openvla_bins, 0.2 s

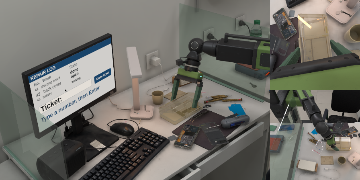R 220 54 1835, -21 97 12, -73 -24 65, 107. Camera 1010, -5 -87 -49

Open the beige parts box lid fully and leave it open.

128 126 128 119 134 119 243
